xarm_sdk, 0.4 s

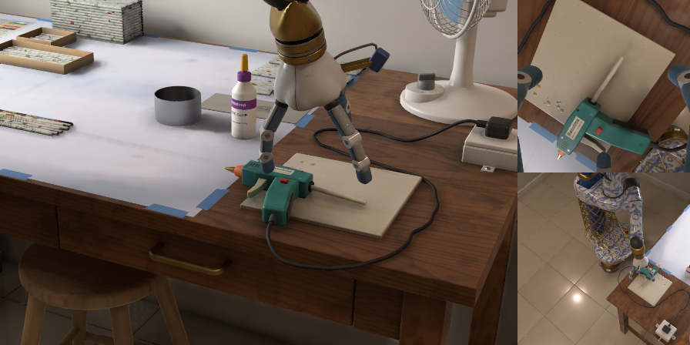R 615 -397 839, 29 -13 -95, -96 0 -30, 137, tips 0 -75 147, 67 39 147, -67 39 147. Camera -370 -750 1282, 83 38 -42, 42 -91 2
arm.set_servo_cartesian([615.4, -397.3, 839.4, -162.7, -6.8, -92.4])
arm.set_gripper_position(821)
arm.move_thumb(0.0, -74.7, 146.9)
arm.move_index(67.4, 38.7, 146.9)
arm.move_middle(-67.2, 38.6, 146.8)

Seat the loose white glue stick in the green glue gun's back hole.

arm.set_servo_cartesian([620.0, -376.5, 844.4, -169.1, -14.0, -89.3])
arm.set_gripper_position(635)
arm.move_thumb(0.0, -63.2, 147.0)
arm.move_index(51.1, 29.5, 147.0)
arm.move_middle(-50.0, 29.4, 147.0)
